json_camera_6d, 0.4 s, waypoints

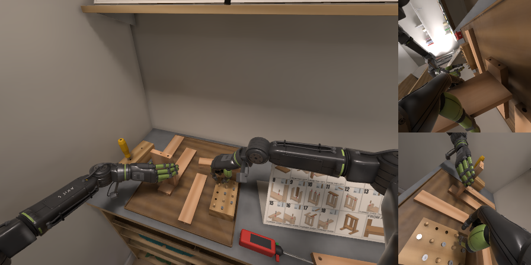R 81 187 637, 0 79 62, -89 -28 37, 6, tips 15 32 124, 15 62 126, 6 44 75, -10 40 66, -22 39 60. L -143 139 665, 51 -27 81, -84 -33 42, 96, tips 15 13 122, 22 -106 124, 4 -107 126, -12 -106 122, -28 -104 102. Base. Head -13 38. Camera 635, 0 -79 -61
{"right": {"position": [0.081, 0.187, 0.637], "rotation": [-0.464, 0.548, -0.695, -0.886, -0.284, 0.368], "gripper": 0.006, "thumb": [0.015, 0.032, 0.124], "index": [0.015, 0.062, 0.126], "middle": [0.006, 0.044, 0.075], "ring": [-0.010, 0.040, 0.066], "little": [-0.022, 0.039, 0.060]}, "left": {"position": [-0.143, 0.139, 0.665], "rotation": [-0.152, 0.905, 0.397, -0.844, -0.328, 0.424], "gripper": 0.096, "thumb": [0.015, 0.013, 0.122], "index": [0.022, -0.106, 0.124], "middle": [0.004, -0.107, 0.126], "ring": [-0.012, -0.106, 0.122], "little": [-0.028, -0.104, 0.102]}, "base": [0.000, 0.000, 0.000], "head": [-0.222, 0.659]}

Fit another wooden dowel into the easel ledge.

{"right": {"position": [0.081, 0.187, 0.637], "rotation": [-0.464, 0.549, -0.695, -0.886, -0.284, 0.368], "gripper": 0.005, "thumb": [0.015, 0.032, 0.124], "index": [0.015, 0.062, 0.126], "middle": [0.006, 0.043, 0.074], "ring": [-0.010, 0.040, 0.066], "little": [-0.021, 0.039, 0.060]}, "left": {"position": [-0.179, 0.143, 0.585], "rotation": [-0.121, 0.912, 0.392, -0.839, -0.305, 0.451], "gripper": 0.096, "thumb": [0.015, 0.012, 0.123], "index": [0.021, -0.106, 0.124], "middle": [0.004, -0.107, 0.126], "ring": [-0.012, -0.106, 0.122], "little": [-0.029, -0.105, 0.103]}, "base": [0.000, 0.000, 0.000], "head": [-0.222, 0.659]}
